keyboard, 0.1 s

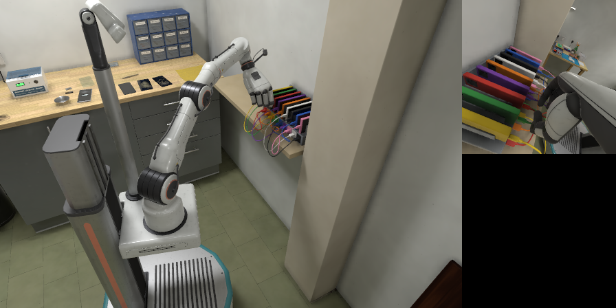R 163 731 1314, 20 98 6, 38 -2 -92, 3, tips 24 49 155, 25 85 157, 9 62 106, -14 57 94, -30 56 84. Base. Camera 1728, -1 61 79, 100 1 0

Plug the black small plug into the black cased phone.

> f3 s1 x1
